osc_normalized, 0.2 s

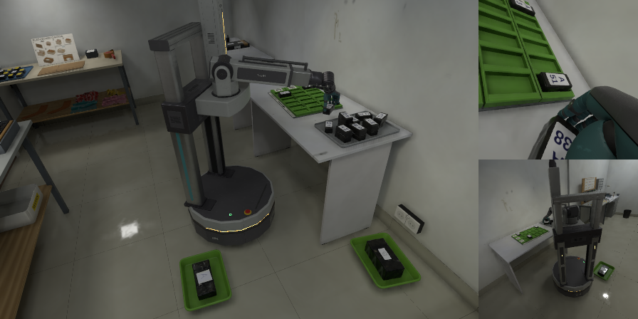R 581 281 815, -1 -1 -100, 23 97 -1, 87, tips 15 -4 122, 21 99 121, 4 98 123, -12 98 119, -28 93 103. Base. Camera 701 -1399 1587, -33 75 -57, 93 35 -8

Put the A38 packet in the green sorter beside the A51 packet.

[-0.049, 0.345, -0.004, -0.006, -0.002, -0.285, -0.55, 0.000, 0.000, 0.000, 0.000, 0.000, 0.000, 0.000, 0.000, 0.000, 0.000, 0.000, 0.000, 0.000, 0.000, 0.000, 0.000, 0.000, 0.000]
